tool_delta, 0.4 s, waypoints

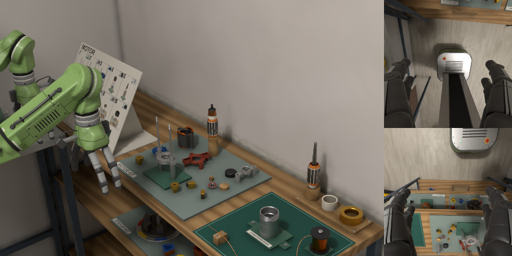R -276 740 1191, 0 100 0, -64 0 77, 126, tips 18 -74 147, 18 74 147, -18 74 147, -18 -74 147. L -498 740 1460, 0 100 0, 64 0 -77, 126, tips 18 74 147, 18 -74 147, -18 -74 147, -18 74 147. Base. Camera 927, -2 46 89, 100 5 0

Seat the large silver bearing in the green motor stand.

R502501500 L498499500 B547486493
